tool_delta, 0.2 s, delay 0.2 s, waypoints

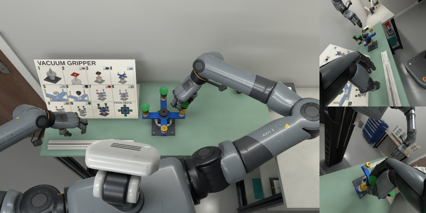R 101 931 477, 1 100 1, -87 1 -50, 23, tips 15 26 123, 25 66 125, 6 66 123, -13 41 60. L -339 988 382, 0 100 -1, -94 0 -34, 36, tips 17 -20 124, 26 -72 124, 6 -73 124, -13 -41 67. Camera 1141, 0 89 45, 100 0 0

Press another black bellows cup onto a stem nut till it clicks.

R499504514499500500485t501505499i500498500m500499500r500500501 L500500500500500500501t500501500i500500500m500499500r500500500
